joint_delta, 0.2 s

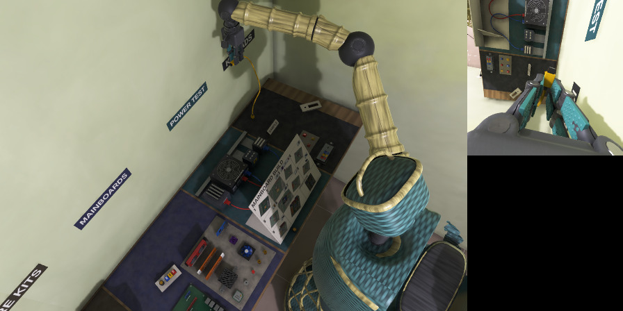R joints 131 33 51 62 -54 -95 -69, 886 -353 541, 0 0 -100, 100 -4 0, 16. Torso joints 732. Base. Camera 88 414 1513, 42 -33 -85, -75 -65 -11

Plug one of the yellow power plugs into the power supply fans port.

R507492503483505483500484 B500500500
